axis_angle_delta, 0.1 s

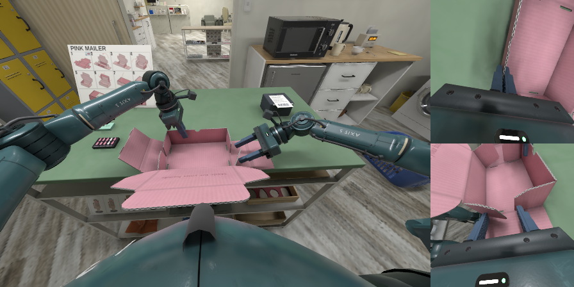R 436 -119 907, -1 85 -53, 100 1 0, 60. L 539 83 913, -4 -26 -97, -100 0 4, 3. Base. Head -4 45. Camera 110 -6 1288, 70 -5 -71, -7 -100 0

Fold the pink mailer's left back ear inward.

right position: 0.0 4.0 -0.1; rotation: -0.56 -0.48 -0.67 0.4; gripper: 6.0
left position: 0.0 0.0 -0.2; rotation: 0.09 -0.06 -0.99 0.2; gripper: 0.0
base: 0.0 0.0 0.0
